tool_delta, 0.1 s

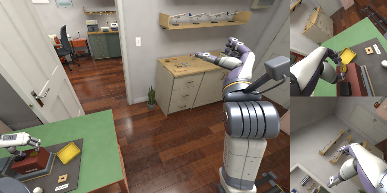R 210 113 363, -42 -17 89, 90 -20 38, 96, tips 15 -12 123, 21 106 124, 4 106 125, -13 107 122, -28 104 102. L -581 595 290, 0 100 0, -83 0 -56, 36, tips 15 -21 124, 24 -73 125, 6 -72 125, -10 -40 66, -21 -40 59. Base. Camera 778, 0 63 77, 100 0 0

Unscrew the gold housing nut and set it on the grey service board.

R500500500 L500499504500500500501t500500500i500500500m500501500r500500500l500500500 B500500500
